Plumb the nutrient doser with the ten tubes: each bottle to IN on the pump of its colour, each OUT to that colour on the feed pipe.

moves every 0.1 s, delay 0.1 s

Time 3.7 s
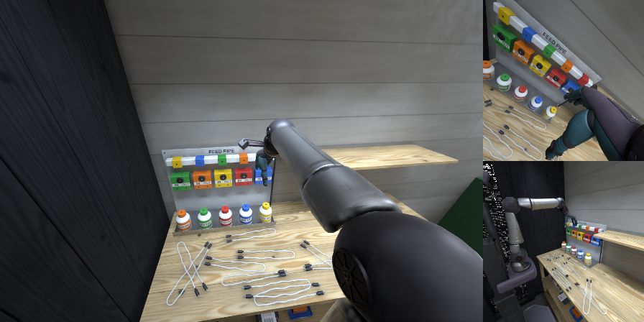C528 R518585382500600500487500599096t515488623i521606624m504606625r487607622l472604602e533536267

Ri499500500m500493500r500499500
Ri497500500m500467494r500480501l501492504
Ri495500500m501444473r501448487l503463506
Ri495500500m502448456r502436457l507439486
Rm501470459r502456447l507444457
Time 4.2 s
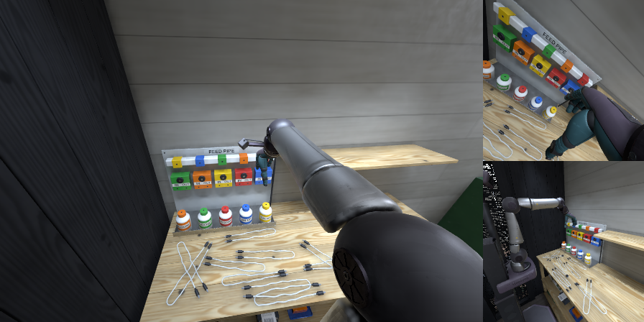C528 R518585382500600500487500599080t515488623i517605624m505561611r488570618l473582609e533536267

Rm501491477r502484459l505472452
Rm501497493r501498485l501495470
Rm501499495r500500498l500501493
Rr500500498l500500498
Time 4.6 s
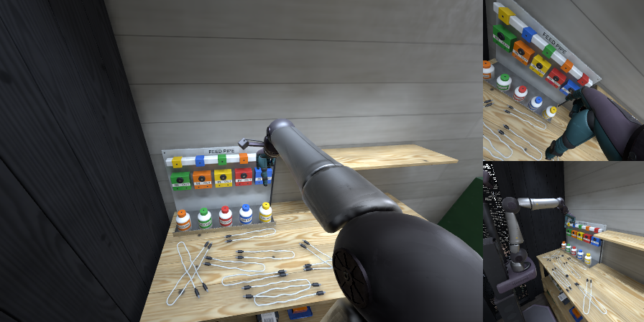C528 R518585382500600500487500599071t515488623i515605624m506543579r490540569l479539561e533536267

R498507500t500509502i500485502r500501496l500500498
R490526502498500502500t500512501i500483498
R482546503496499503500t500513501i500485496
R478559505494499505500t500510498i500488486
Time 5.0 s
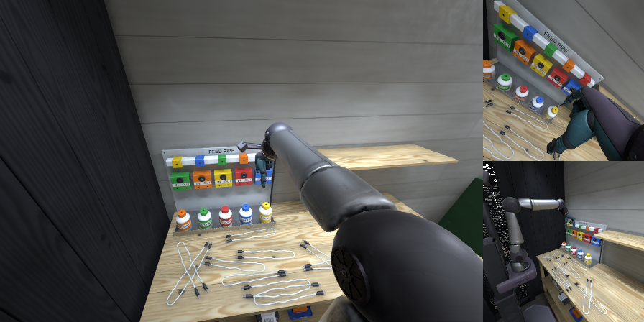C528 R516589383499600499487501599054t515497625i515590624m507543575r490540566l479539560e532536268

R478564505493499506500t500510493i501488485
R479565505492499507500t500512485i501489488
R479566505491499507500t500511484i501490494
R479566505491498507500t501511488i501491499
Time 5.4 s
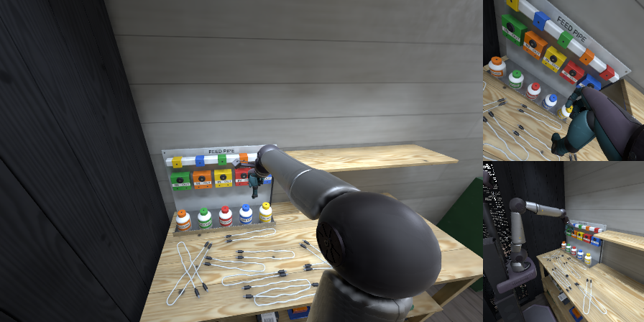C528 R508611384493599490485509599032t516512615i516576608m507543575r490540566l479539560e532537276

R479566505491498507500t501511495i501495500
R480566504492498508500t501510498i500495500
R481566504492499508500t500503499
R481566504492499508500i500498500
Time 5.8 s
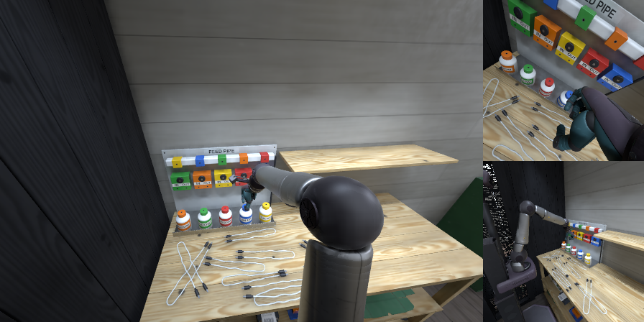C528 R500633386485597479482518597016t517524607i517568608m507543575r490540566l479539560e533541290

R481567504491499507500t500499500
R481567505491499507500t501503500
R481567505492499507500t501504500
R481567504492499508500t500503499i500496499m500500499
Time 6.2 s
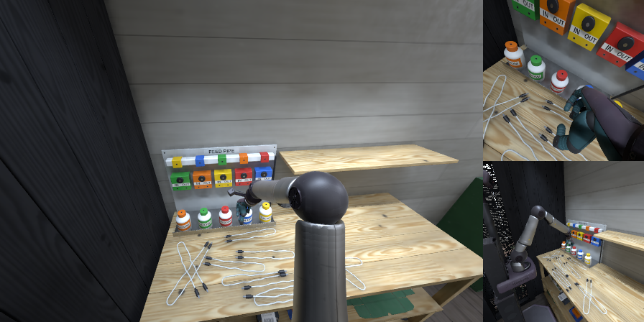C528 R493656387477592469479527594015t517525606i517567608m507543575r490540566l479539560e534549306

R483567504492499507500t500501500i500499500
R484567504492499507500t500501500i500501500
R485568504492499507500
R486568503494499506500i500501500
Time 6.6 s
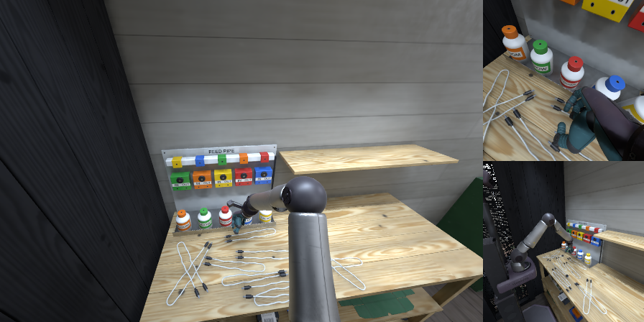C528 R487679389471587460475534591012t517527606i517566608m507543574r490540566l479539560e536563323

R490560502495499505500
R494539500
hold
hold
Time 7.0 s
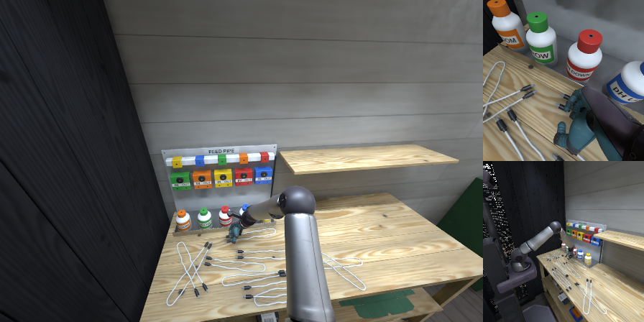C528 R484697389467582454472538588012t517528606i517567608m507543574r490540566l479539560e538579334

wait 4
R501499499
hold
hold
R499510497
R496520495
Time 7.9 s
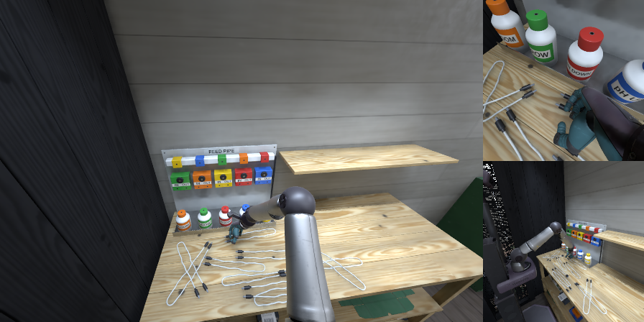C528 R484697389467582454472538588012t517528606i517567608m507543574r490540566l479539560e538580335

R496524495
R498519496
R501511490
R502507481
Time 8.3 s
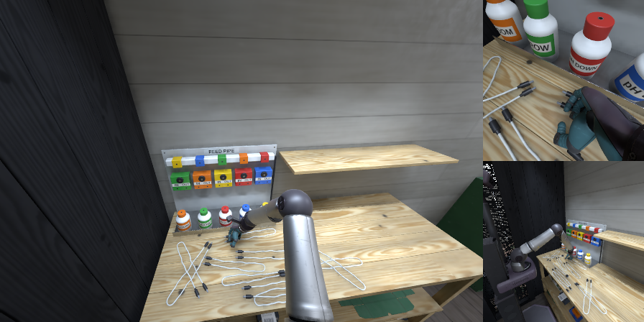C528 R482704389466583455472537589011t517528606i518564606m507543574r490540566l479539560e538584337

R503506474i499504503
R503505471
R503500476i498504503
R503493485498500500500i498505504
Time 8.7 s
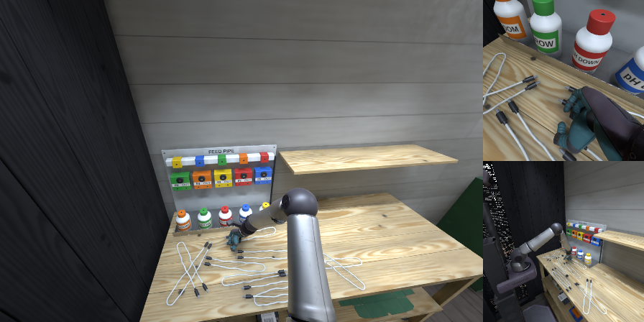C528 R483703383466583457472535589011t517528606i518563606m507543574r490540566l479539560e540582337

R507490498504500503500i498506504
R513488509511501507500
R518488514516501510500i500500499
R520489516518501511500i500498498
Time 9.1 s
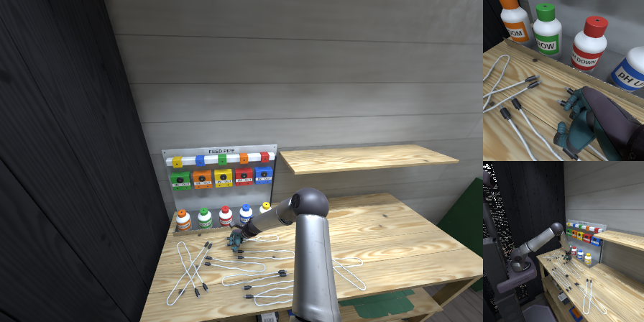C528 R486701382462585462471528591014t517528606i517569610m507543574r490540566l479539560e547580334

R520490517519501511500i501498498
R519491517519501511500
R514492513514501508500
hold
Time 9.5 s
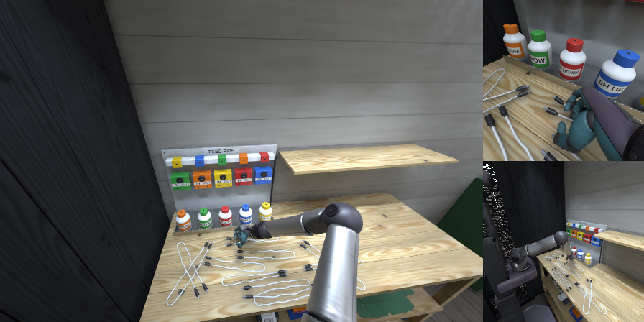C528 R491698389452585480470505595013t517527606i518567608m507543574r490540566l479539560e571591331

hold
hold
hold
hold
hold
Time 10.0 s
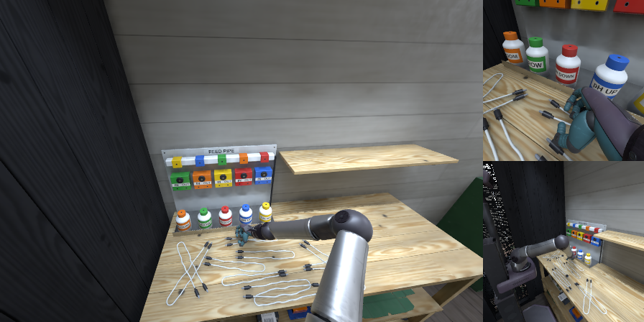C528 R492697390449585484470500595013t517527606i518567608m507543574r490540566l479539560e578596328

hold
R500500498
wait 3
R498493498494501497500
R496486496487503494500
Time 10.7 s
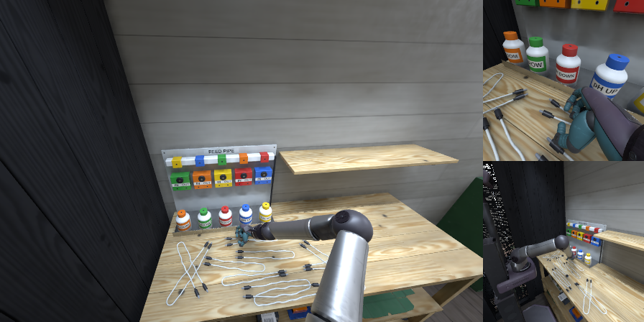C528 R492697390449585484470500595013t517527606i518567608m507543574r490540566l479539560e578596328

R492482494482504491500
R490485491480505489500
R490496492480505489500
R493506495482505490500
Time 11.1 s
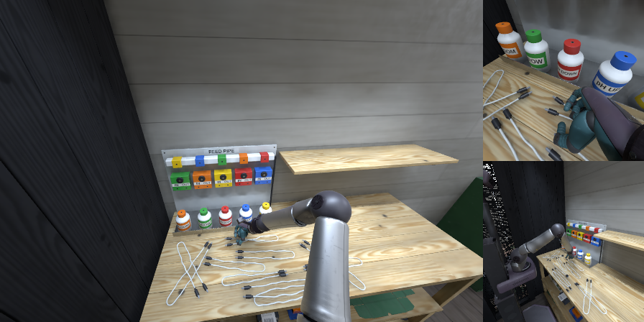C528 R490693387457585469475522594013t517527606i518567608m507543574r490540566l479539560e560580330

R496509497487503493500
hold
hold
hold
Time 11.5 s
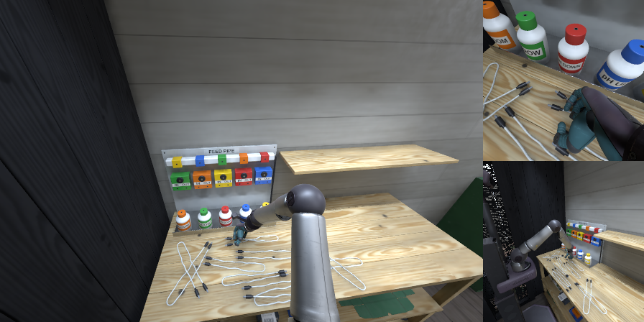C528 R489695386462582458481537591013t517527606i518567608m507543574r490540566l479539560e542575332

hold
hold
R496512500500498500500
R493524501500497500500
R493527501
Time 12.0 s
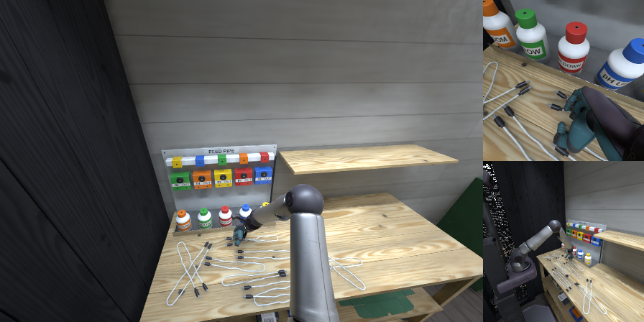C528 R488697386462582458480537591013t517527606i518567608m507543574r490540566l479539560e542576333

R496522501
R498512505
R497505511
R496501516
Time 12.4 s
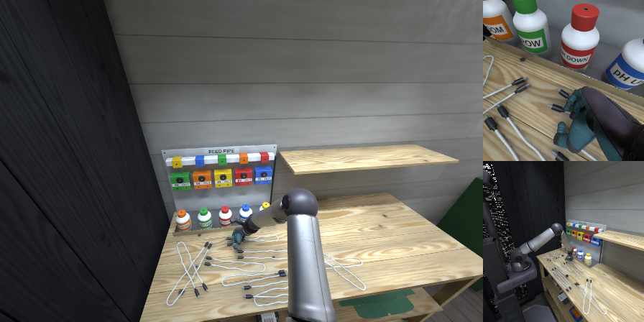C528 R487704387463582457478538590013t517527606i518567608m507543574r490540566l479539560e541583336

R496498518
R497492512
R499485506502500500500
R502485500507500503500
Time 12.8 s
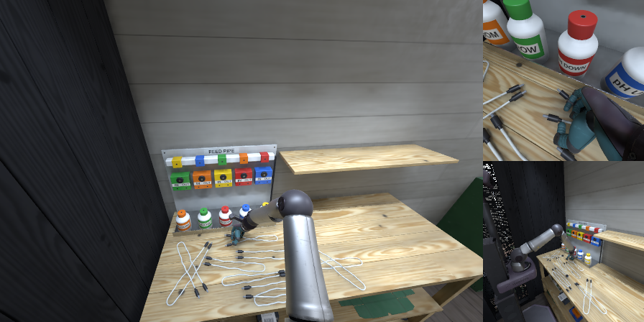C528 R485703392463582457478538590013t517527606i518567608m507543574r490540566l479539560e538585337

R505490495513500506500
R507495493517501509500
R507497492519501510500
R506496492520501510500
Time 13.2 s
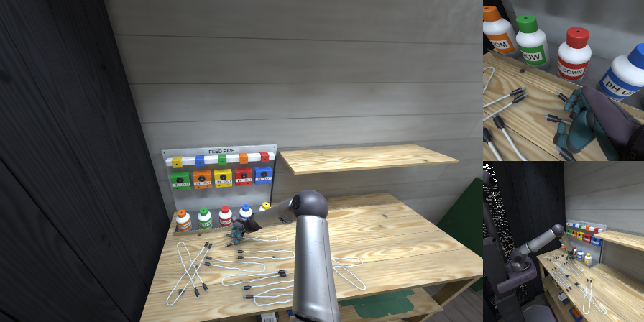C528 R486700392457585469477523595013t517527606i518567608m507543574r490540566l479539560e548583336

R505496493520501509500
R504495496515501507500
hold
hold
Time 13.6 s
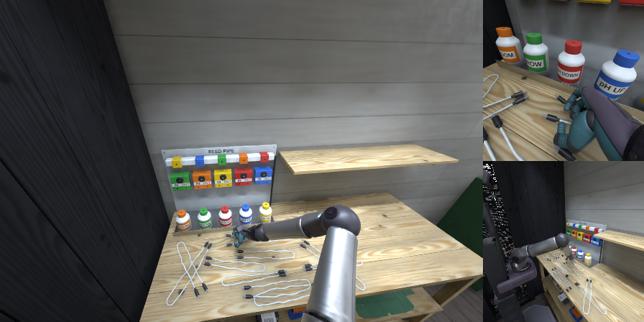C528 R487699391449585487477501597013t517527606i518567608m507543574r490540566l479539560e572595332

hold
hold
hold
R489509496500497500500
R479518494500494500500
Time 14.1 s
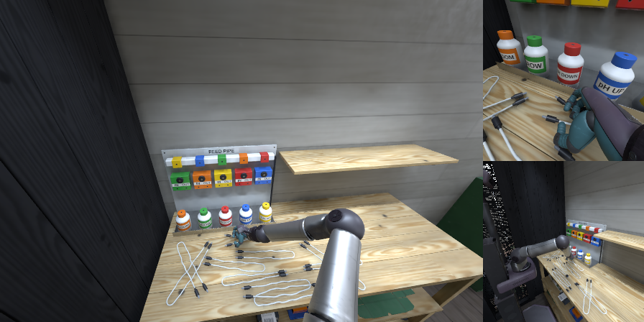C528 R487699391449585488477500597013t517527606i518567608m507543574r490540566l479539560e575598331

R478520494500493500500
R486514496
R494507497
hold
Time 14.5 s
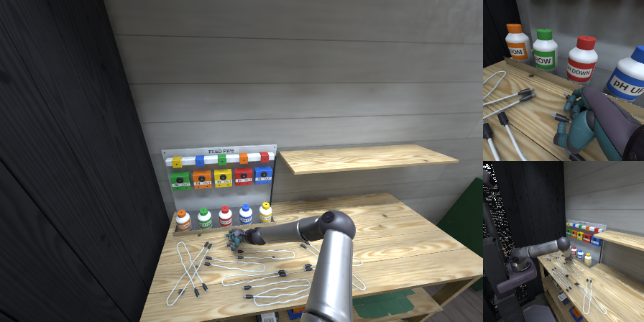C528 R481705389449585485470500596013t517527606i518567608m507543574r490540566l479539560e572603334

R500500499
hold
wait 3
R500501499
R500502499
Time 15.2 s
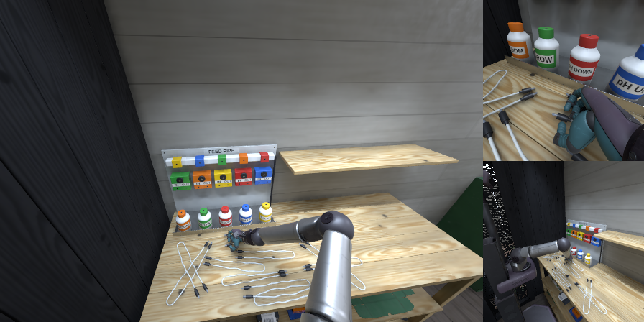C528 R481706389449585484470500595013t517527606i518567608m507543574r490540566l479539560e572604335

R500503499
R500504499
R500504499
R500504499
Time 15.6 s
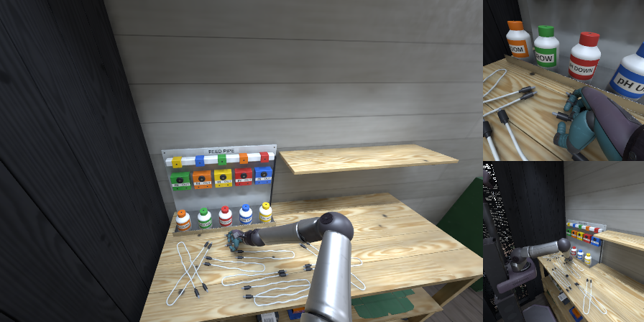C528 R481707389449585484470500595013t517527606i518567608m507543574r490540566l479539560e572605335

R501504499
R501503499
R501502500
hold
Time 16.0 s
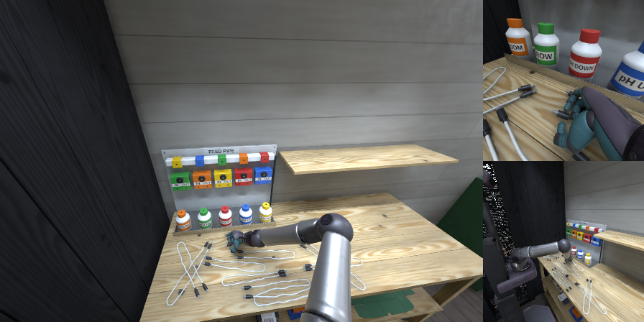C528 R481708389449585484470500595013t517527606i518567608m507543574r490540566l479539560e572607335

hold
R500500499
hold
Rt500500501r500500501
hold
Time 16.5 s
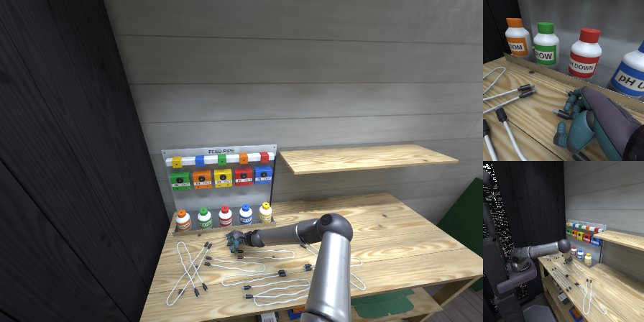C528 R481708389450585484470500595013t517527606i518567608m507543574r490540566l479539560e572607335

hold
Rt500504500i500495500
hold
Rt500504500i500495500
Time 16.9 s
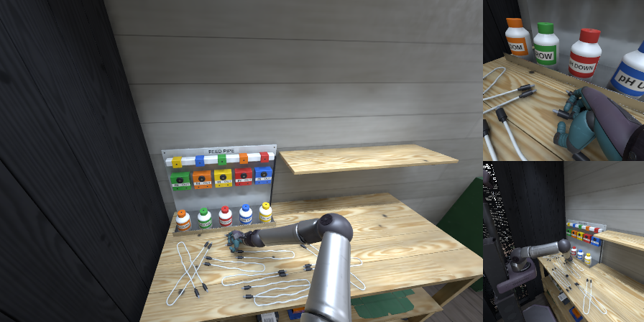C528 R481708389450585484470500595010t518529606i518565608m507543574r490540566l479539560e572607335

Ri501495500
Rt500502500i501495500
Rt500498500i501495500
Ri500499500
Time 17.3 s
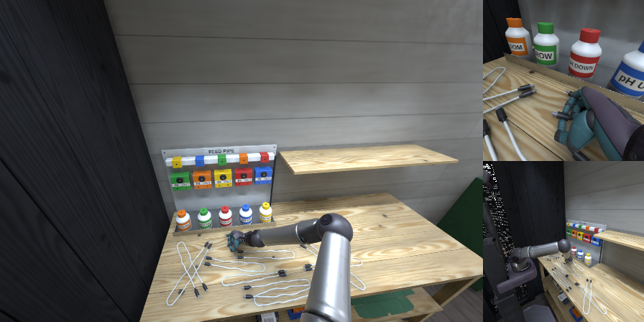C528 R481708389450585484470500595004t518532606i519559608m507543574r490540566l479539560e572607335

Rt500507497i501492496m500500499r500500498l500501499
Rt502517492i503486491m500500497r500500497l501500497
R500500499t502523488i504481487
R500496499t502518491i504484490m500500497r500500497l501501497
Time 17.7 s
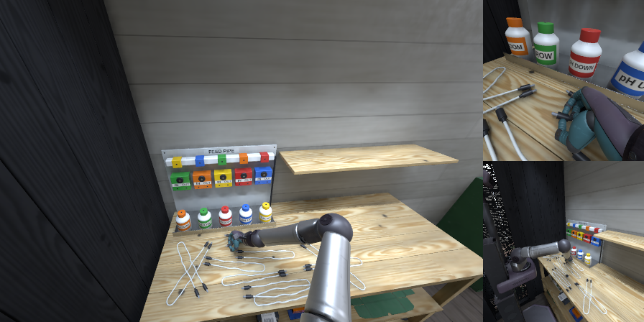C528 R481709389450585484470500595001t518534605i519557607m507543572r490540564l479539558e572607335

R500490499t501514493i503486492m500500497r500500497l501500497
R500479499t501513494i502488494m500500497r500500497
R500467499t501509496i502491496m500500497r500500497l500500498
R500467499i501490495m500500497r500500497l500500498
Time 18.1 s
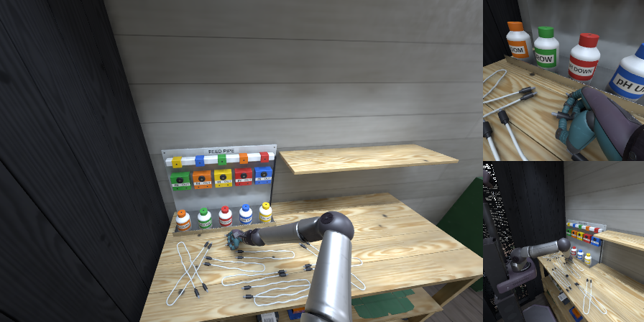C528 R481705389449585484470500595000t517535606i522557608m507543568r490540561l479539555e572605335

R500477499m500500497l500500498
R500489499m500500497r500501497l500501498
hold
hold
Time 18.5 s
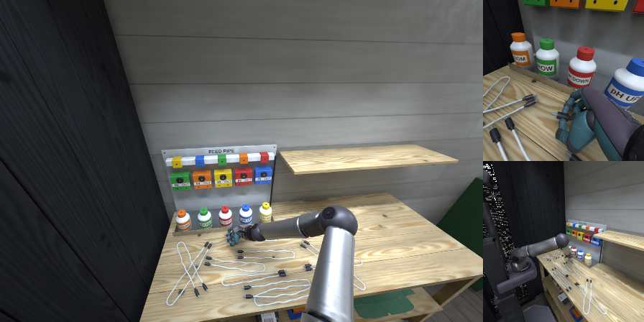C528 R481698389449585484470500595001t518534606i519557608m507543565r491540558l479540552e571596333

Ri501490494m500501499r499501499l500501499
hold
hold
Rt500509495m500501499r500502499l500501500
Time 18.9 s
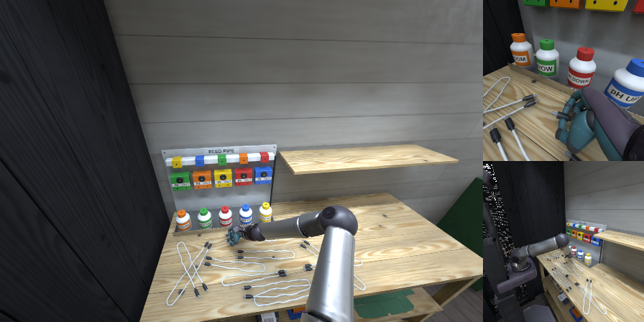C528 R481697389449585484470500595002t518534606i518557608m507544564r490541556l478541551e571596333

R504488498500501500500t500514492i503486491
R510467497499502500500t500515491i503485490
R517447495498506500500t501516491i504484490
R520436493498511500500i503484490
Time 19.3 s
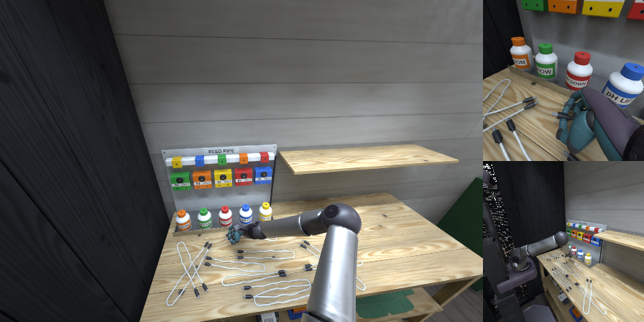C528 R483692389449585485472500596001t516535605i519557608m507545563r490543556l478542551e571592331

R521434492497516499500t502515492
R522434492497519499500t502518490i504481488
R522434492497520500500t503521487i505479485
R523434492497520500500t504524484i505476482
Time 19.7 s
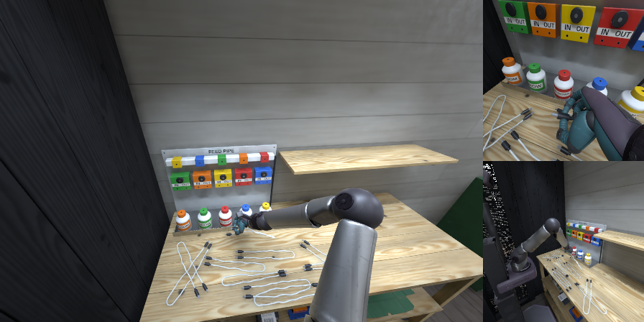C528 R490670387448585492490503599001t516535606i519557608m507545563r490543556l478542551e567569319

R524434492497520500500t505527481i506474479
R524434492497520500500t506529478i507473476
R524434492497520500500t506530477i507472474
R524433492497520500500
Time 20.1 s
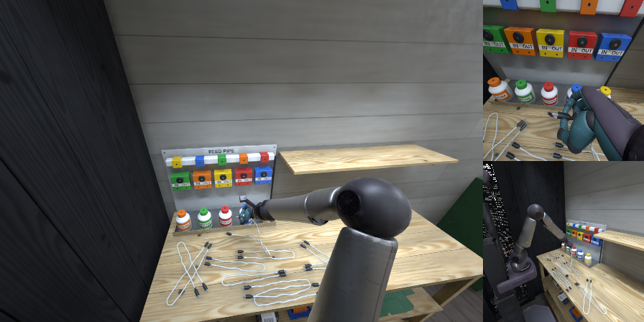C528 R498648385447585501513507599000t516536605i519557607m507545563r490543556l478542551e552547299

R525432492497520501500t506529478
R526432492498521501500
R527433491498521501500
R527434491497521501500
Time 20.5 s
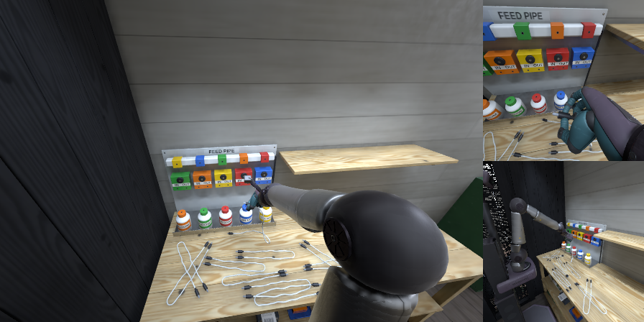C528 R506626383447584511536510593000t515537605i519558607m507545563r490543556l478542551e535537277

R527434492497521501500
R526434492497521502500
R522434492498521502500
R514433490498520502500
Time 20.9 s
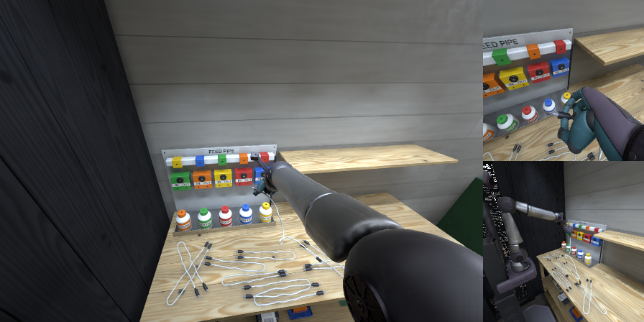C528 R514604381450584521557514581000t515537605i519558607m507545563r490543556l478542551e532535262

R499437489498520501500
R478444488497520502500
R459457489498521502500
R444472490498521502500
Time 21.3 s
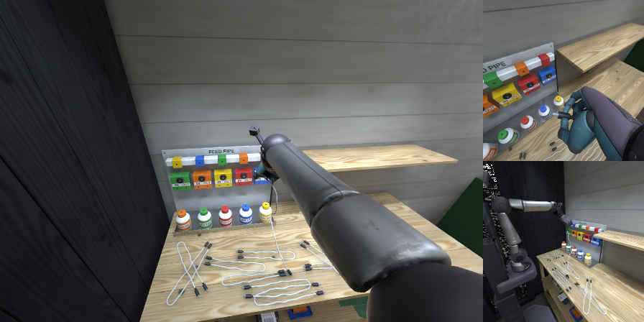C528 R513583378454583530574517565000t515537605i519558607m507545563r490543556l478542551e532535255

R435486491498521502500
R431495491499520503500
R430499491499520503500
R430501491499521503500t506528479i507470474
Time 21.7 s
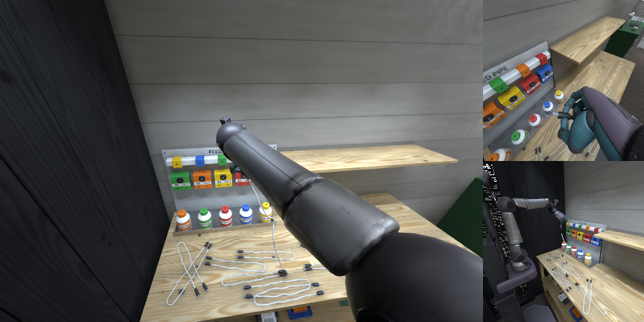C528 R492578375460583539587520546000t515537605i519558607m507545563r490543556l478542551e532535261

R430502492499521503500t505525483i506472478m500500499l500500499
R430503493499521503500t505522485i506474480
R439504501500519503500t506525482i506472477
R455506513500515503500t508528479i507471474
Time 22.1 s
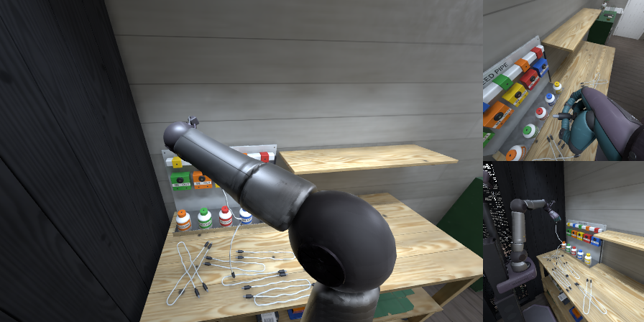C528 R468579373468583546594523524000t513537605i519557607m507545562r490543556l478542550e524538277

R484507526500510503500m500500501l501500501
R517507533t509527480
R544505535500502503500t511527480i507472478
R558505534t510524484i505474482m500501499r500501499l500500499
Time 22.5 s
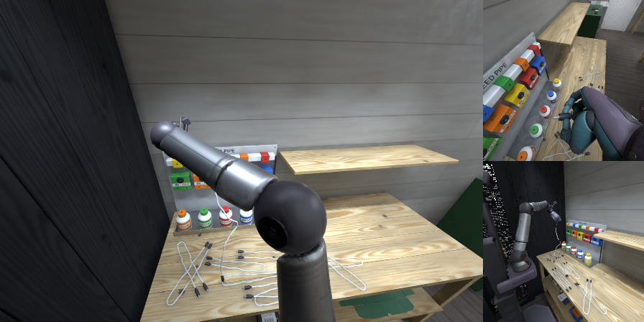C528 R464582382471582550596526512000t511537604i519557607m507545563r490543556l478542551e516543290

R562507533500500502500t509520487i504477485m500501498r500501498l500501498
R562510531500500502500t508517490i504480488
R562513531t507514493i503483491
R562516529500500502500t507514492m500500501r499500500l500499501
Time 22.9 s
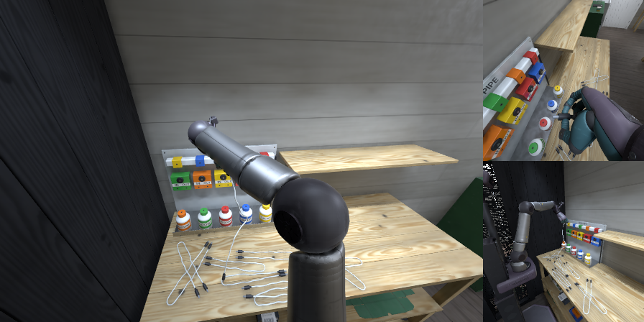C528 R483584393470581550595528512000t513536605i519557608m507546561r490544554l478543549e522541289

R562520528i503483490
R561523527500500502500t504517490i504482488m500499501r500500501e518502507
R560527526e518503510
R558531524t502516492i503483489
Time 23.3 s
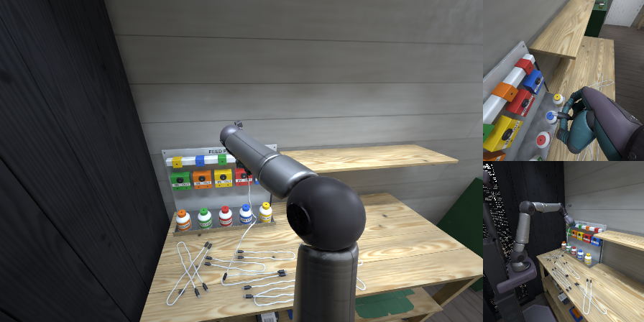C528 R503591403468581549595530512001t516535606i519557609m507545562r490544555l478542550e527541290

R555536523500500502500
R551542522
R544548521
R537554519500501502500m500500501
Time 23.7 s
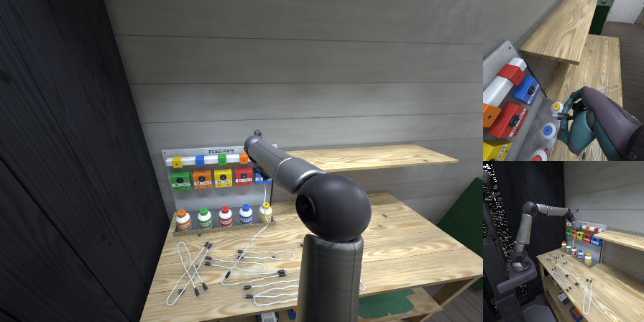C528 R521604412466580549594532512001t515535606i519557609m507545562r490544555l478542550e533543294

R526547514t504519489i503481486l501500501
R515530507t505522486i504478483
Rt505525483i505476480
Ri505476481
